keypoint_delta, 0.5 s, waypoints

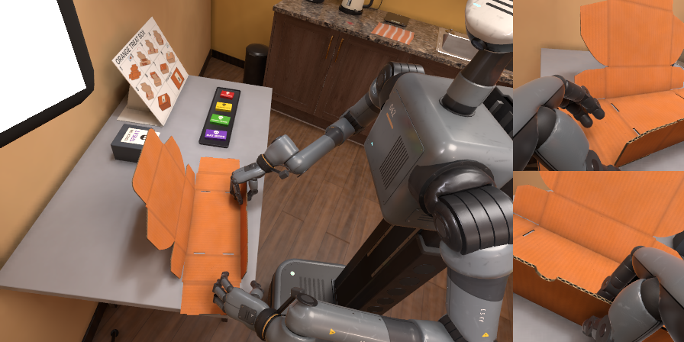R 40 770 587, -7 95 -31, -99 -9 -5, 0, tips 17 30 122, 23 43 122, 6 43 122, -13 48 120. L 48 749 307, -3 67 74, 99 14 -8, 60, tips 17 -9 123, 27 -84 124, 6 -85 125, -16 -86 121. Base. Camera 804, 9 73 68, 99 -12 0

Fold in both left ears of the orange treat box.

R499512500501499500501500500t504530488i499485491m500494497r500500500 L455514547505499501496499501t500500500i500500500m500500501r500500500 B500500500
